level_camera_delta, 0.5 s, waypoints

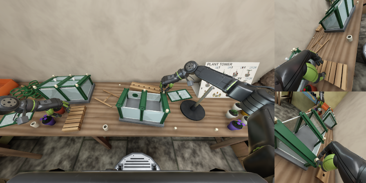R 193 487 436, -3 100 1, -99 -3 14, 0, tips 14 37 124, 16 57 126, 7 44 71, -10 40 63, -21 39 57. L -449 507 270, 0 100 0, -65 0 -76, 29, tips 15 -25 124, 24 -69 126, 6 -69 125, -10 -40 66, -21 -39 60. Base. Head 0 49. Camera 649, 0 75 66, 100 0 0

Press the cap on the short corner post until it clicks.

R499499498499500499500t502505499i501493498m500500498r500501497l500501498 L500501503500501500499t500500500i500500499m500499500r500500499l500500499 B500500500
